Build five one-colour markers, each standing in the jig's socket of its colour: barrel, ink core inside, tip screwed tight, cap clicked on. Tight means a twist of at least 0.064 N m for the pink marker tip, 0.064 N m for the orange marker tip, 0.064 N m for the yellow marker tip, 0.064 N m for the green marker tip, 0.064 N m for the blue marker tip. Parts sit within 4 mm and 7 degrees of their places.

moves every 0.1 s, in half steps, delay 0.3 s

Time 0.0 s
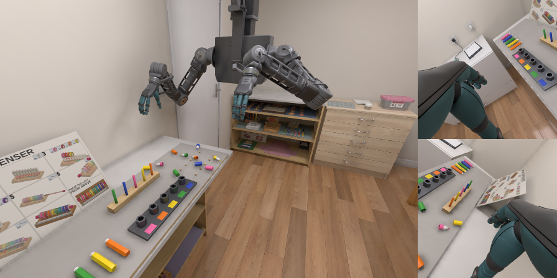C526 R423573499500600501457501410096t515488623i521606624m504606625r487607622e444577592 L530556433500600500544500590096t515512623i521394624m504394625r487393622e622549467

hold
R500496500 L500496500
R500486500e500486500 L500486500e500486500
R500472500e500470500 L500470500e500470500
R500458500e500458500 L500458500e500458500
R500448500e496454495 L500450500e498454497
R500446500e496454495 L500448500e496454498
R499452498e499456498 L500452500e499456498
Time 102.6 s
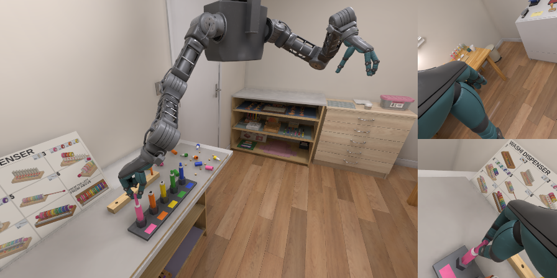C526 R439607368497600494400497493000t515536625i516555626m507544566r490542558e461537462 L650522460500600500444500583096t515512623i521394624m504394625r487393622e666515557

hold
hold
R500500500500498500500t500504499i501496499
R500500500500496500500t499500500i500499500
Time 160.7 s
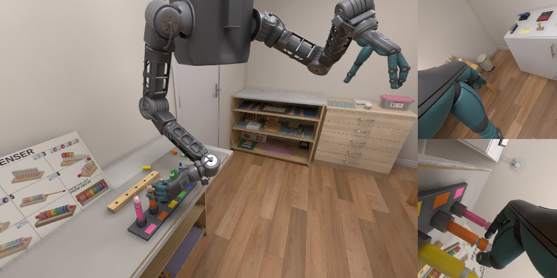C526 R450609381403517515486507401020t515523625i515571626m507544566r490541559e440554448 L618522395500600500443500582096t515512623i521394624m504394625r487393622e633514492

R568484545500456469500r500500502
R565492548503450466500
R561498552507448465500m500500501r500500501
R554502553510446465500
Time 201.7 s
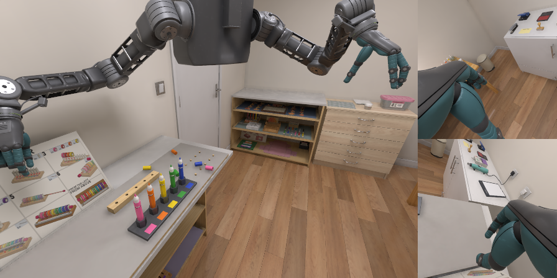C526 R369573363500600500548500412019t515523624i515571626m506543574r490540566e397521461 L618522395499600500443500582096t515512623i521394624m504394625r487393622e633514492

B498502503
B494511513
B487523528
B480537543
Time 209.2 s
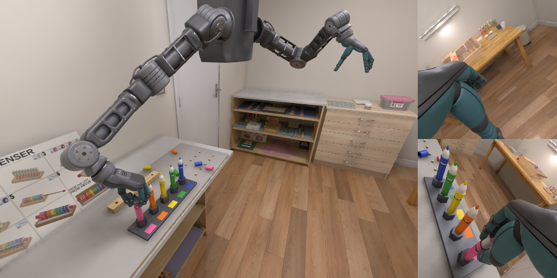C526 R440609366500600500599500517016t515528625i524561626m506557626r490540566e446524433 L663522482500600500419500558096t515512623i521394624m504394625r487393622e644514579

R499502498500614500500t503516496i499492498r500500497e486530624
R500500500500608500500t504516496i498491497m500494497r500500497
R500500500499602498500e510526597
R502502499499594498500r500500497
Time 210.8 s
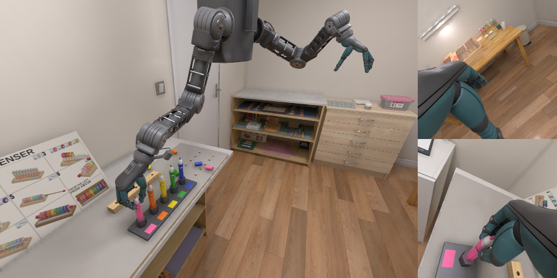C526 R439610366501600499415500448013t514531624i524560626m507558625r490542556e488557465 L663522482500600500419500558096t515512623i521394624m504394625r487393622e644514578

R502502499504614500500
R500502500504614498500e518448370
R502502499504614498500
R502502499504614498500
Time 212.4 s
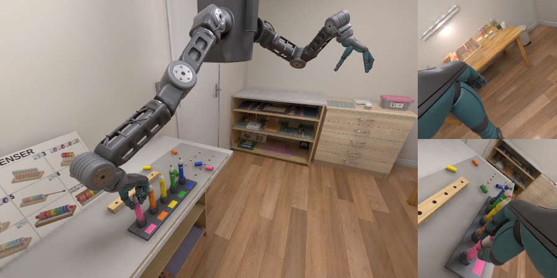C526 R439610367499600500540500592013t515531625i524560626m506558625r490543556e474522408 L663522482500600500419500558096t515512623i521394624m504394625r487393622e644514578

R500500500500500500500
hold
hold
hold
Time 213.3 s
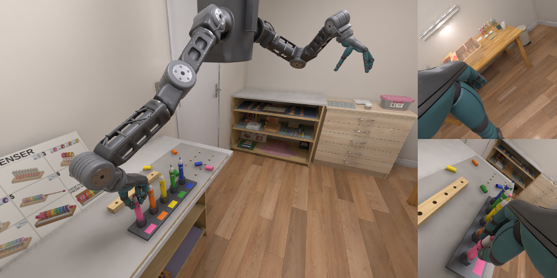C526 R439610367499600500538500592013t515531624i524560626m506558625r490543556e475523408 L663522482500600500419500558096t515512623i521394624m504394625r487393622e644514578

R499502498500432500500t500491500i500510500m500511500r500499503
R501500497500418500500t500494500i499508500m500511500r500498506
R502500499498404501500t500497500i499504500m501507500r500497507
R502500499498396501500t500501500i500500499m501501500r500499506
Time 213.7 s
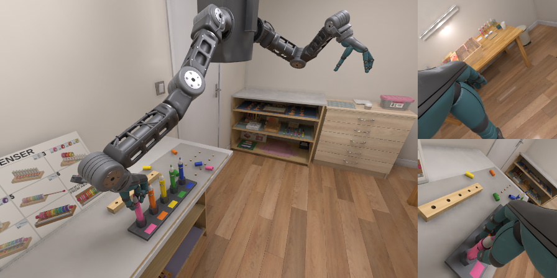C526 R439610367500600500506500600024t515526625i524566626m506564625r490543556e484529410 L663522482500600500419500558096t515512623i521394624m504394625r487393622e644514578

R501500502500390500500r500500504
R500500500500390500500
R499500498498390501500r500500502
R499500498498390501500
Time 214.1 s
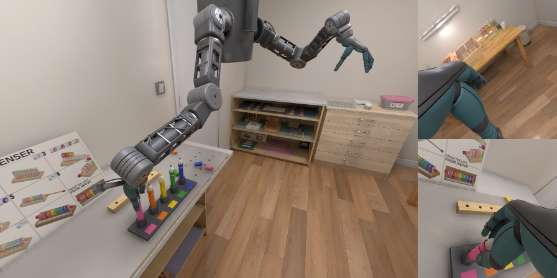C526 R439610366500600500439500579031t515524625i524570625m507570625r490540564e498544425 L663522482500600500419500558096t515512623i521394624m504394625r487393622e644514578

R499498498498390501500
R498498501498390501500
R497500499498390501500
R497500499498390501500
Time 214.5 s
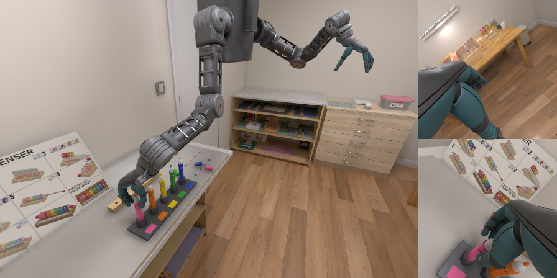C526 R439610366500600500401500513031t515524625i524570625m507570625r490540566e500554447 L663522482500600500419500558096t515512623i521394624m504394625r487393622e644514578

R499498498497390499500
R499498498497390499500
R497498499497394499500
R496498497497398499500
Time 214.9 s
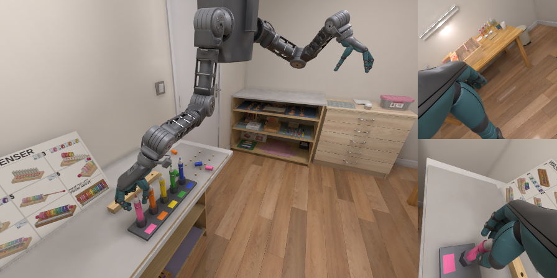C526 R439610366500600501421500439031t515524625i524570625m507570625r490540566e487556468 L663522482499600500419500558096t515512623i521394624m504394625r487393622e644514578

R496498497499402498500
R497498499499406498500
R497498499499408498500
R497498499499410498500e424442456
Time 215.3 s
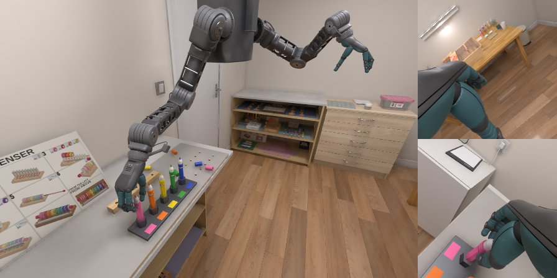C526 R440610366499600501482500402031t515524625i524570625m507570625r490540566e461547477 L663522482499600500419500558096t515512623i521394624m504394625r487393622e644514578

R496498497499408498500
R498498496499400498500
R498498496499394498500
R500496496499390498500
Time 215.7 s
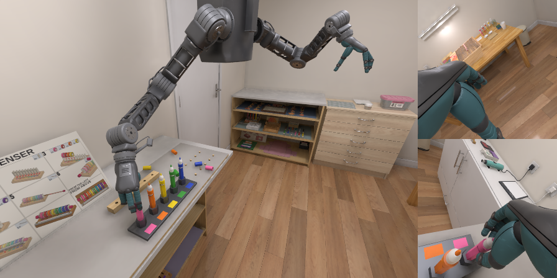C526 R440610367499600501545501411031t515524625i524570625m507570625r490540566e444535470 L663522482499600500419500558096t515512623i521394624m504394625r487393622e644514578

R501496497498392501500
R499498498498398501500
R500500500500406500500
R500498500500416500500
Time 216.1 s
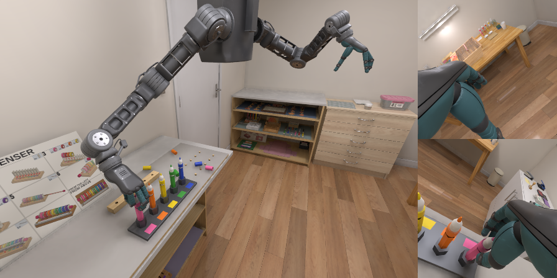C526 R440610366500600500594500466031t515524625i524570625m507570625r490540566e442529448 L663522482500600500419500558096t515512623i521394624m504394625r487393622e644514579

R498498501501430502500
R498498501501458502500
hold
hold
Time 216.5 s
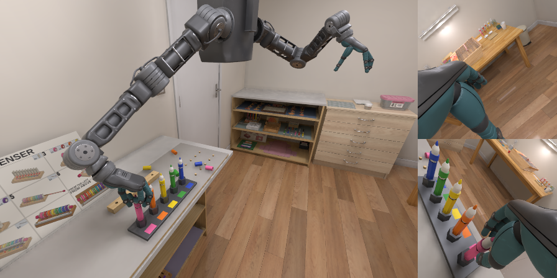C526 R440610366500600500597500525031t515524625i524570625m507570625r490540566e449523428 L663522482500600500419500558096t515512623i521394624m504394625r487393622e644514578

hold
hold
hold
R500502500500502500500t500506500i500496500m500495500
R502502499500504500500
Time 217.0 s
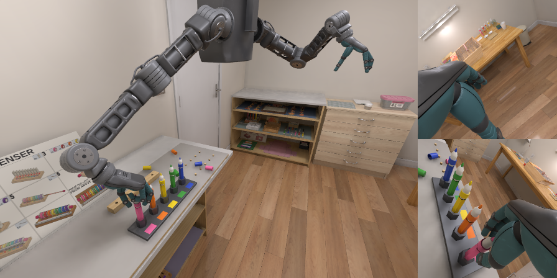C526 R439610366500600500595500532031t515524625i524570625m507570625r490540566e450522426 L663522482500600500419500558096t515512623i521394624m504394625r487393622e644514578

R503502501500506500500t500506500i500496500m500495500
R500500500500506500500t500505500i500496500m500495500
R498500501500506500500t500505500i500496500m500495500
R500500500500508500500t500505500i500496500m500495500
R501502502500524500500t500502499i499500500m500499500
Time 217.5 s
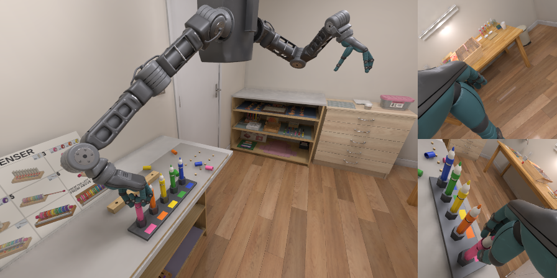C526 R440610366500600500596500528019t515531625i524565625m507564625r490540566e449523427 L663522482500600500419500558096t515512623i521394624m504394625r487393622e644514578

R500502500500544500500t500507497i499498499m500498498r500500499
R501502502500574500500t501513496i499495499m499496498r500500497
R502500499500598500500t502516495i499493498m499493497
R498500501499610498500r500500497
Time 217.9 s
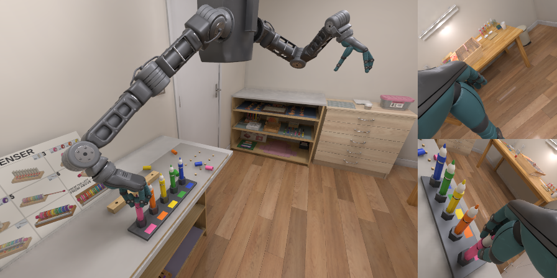C526 R440610366500600500599500512016t515532625i524564625m507562625r490540566e447524433 L663522482500600500419500558096t515512623i521394624m504394625r487393622e644514578

R499500498499612498500t503514496r500500497
R501498497499610498500
R502498499500606500500i499493498r500500497
R502500499500600500500e524528579
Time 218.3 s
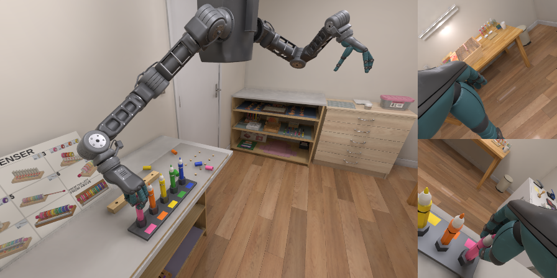C526 R439610366499600501582501443013t514533624i524563625m506561625r490541562e443532456 L663522482499600500419500558096t515512623i521394624m504394625r487393622e644514578

R501500497499594498500r500501497
R501500497499592498500e562548546
R501498497499592498500
R504500498500594500500r500501498
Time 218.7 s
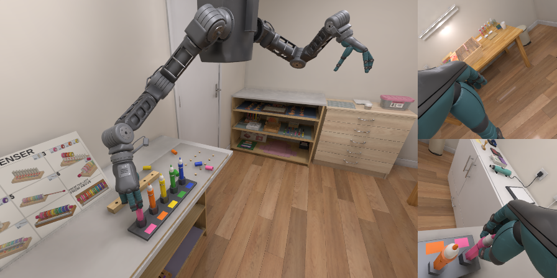C526 R439610366500600501525501403013t515533624i524563625m506561625r490541559e447537473 L663522482500600500419500558096t515512623i521394624m504394625r487393622e644514578

R501500497500600500500
R501500497502606499500
R501500497502610499500
R499500498503612501500
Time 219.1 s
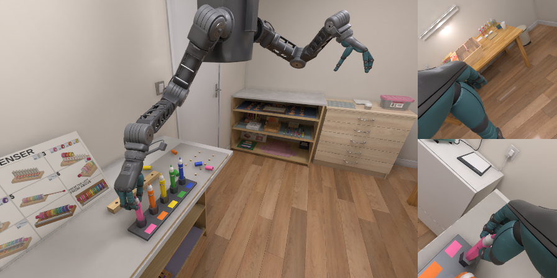C526 R439610366500600500460500408013t515533624i524563625m506561625r490542556e467550476 L663522482500600500419500558096t515512623i521394624m504394625r487393622e644514579

R500500500503614501500
R500500500503616501500
R500500500504614500500e556482385
R502500499504614498500
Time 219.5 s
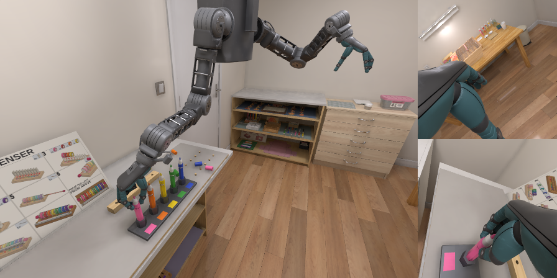C526 R439610366501600499407500463013t514533624i524563625m506560625r490542556e493557462 L663522482500600500419500558096t515512623i521394624m504394625r487393622e644514579

R500500500504614498500
R502500499504616498500
R502500499504614498500
R503500501504614498500
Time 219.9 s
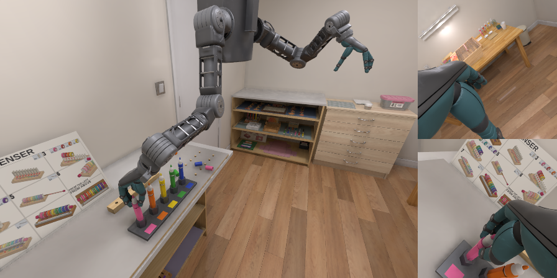C526 R439610367500600499409501541013t514533624i524563625m506560625r490542556e502551439 L663522482500600500419500558096t515512623i521394624m504394625r487393622e644514579

R503500501504614498500
R503500501503614496500
R503500501501614497500
R504500500501612497500
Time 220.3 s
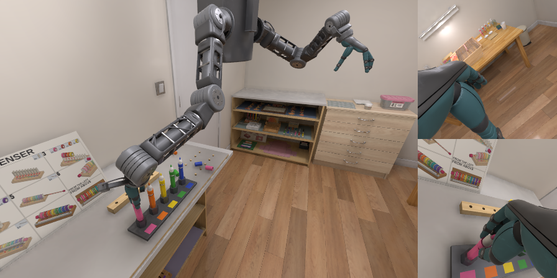C526 R439610367499600499467500594013t514533624i524563625m506560625r490542556e495537417 L663522482500600500419500558096t515512623i521394624m504394625r487393622e644514579

R506498499502578495500
R505496497502534495500
R506498499t504513496i499494498m500496498r500501499
Rt503510497i499495498m500497499
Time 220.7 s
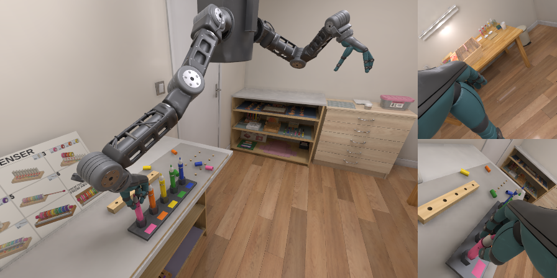C526 R439610367499600500537501593013t514533624i524562625m506560625r490542556e477524408 L663522482499600500419500558096t515512623i521394624m504394625r487393622e644514578

R502500499499500498500
hold
hold
hold
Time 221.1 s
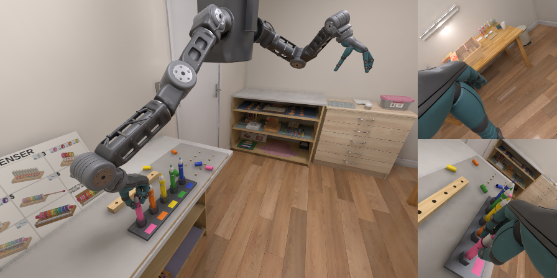C526 R440610367500600500540500592014t515533624i524563625m506561625r490543555e475522408 L663522482500600500419500558096t515512623i521394624m504394625r487393622e644514578

R500498500500490500500t501506498i499497499m500498499
R500498500500480500500t500501500i500499500m500499500
R503500501500464500500t500498500i500502500m500502500
R498500501498452501500t500496500i500504500m500504500
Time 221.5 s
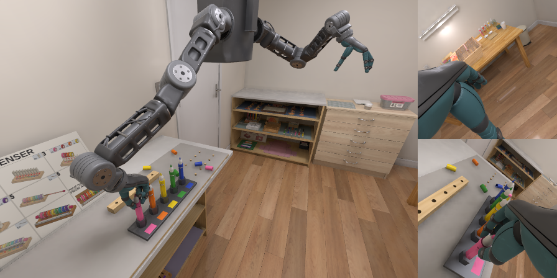C526 R439610367500600500538500593014t515533624i524563625m506561625r490543555e475523408 L663522482500600500419500558096t515512623i521394624m504394625r487393622e644514578

R500502500498434501500t500492500i500507500m500508500r500499502
R500500500501420502500i500506500r500499505e576552530
R502500499501406502500i500502500r500499505
R502500499498396501500r500499505
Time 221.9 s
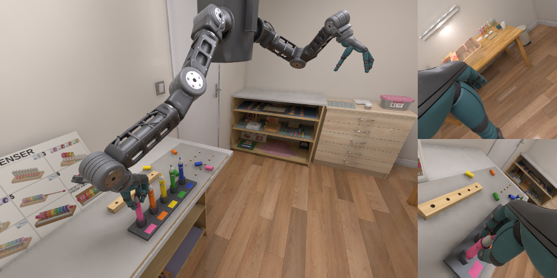C526 R439610367500600499505501600023t515528625i524568625m506565625r490543556e485529410 L663522482500600500419500558096t515512623i521394624m504394625r487393622e644514578

R498502501498390501500r500499505
R500502500500388500500r500499505
R499500498500390500500r500499504
R499500498498390501500
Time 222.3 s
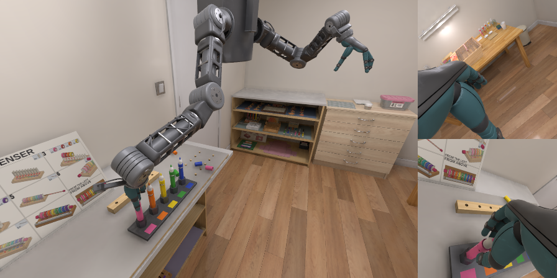C526 R440610367500600500439501579031t515524625i524570625m506569625r490541562e500543424 L663522482500600500419500558096t515512623i521394624m504394625r487393622e644514578

R497500499498390501500
R498500501498390501500
R498498501498390501500
R499498498498390501500e432512603
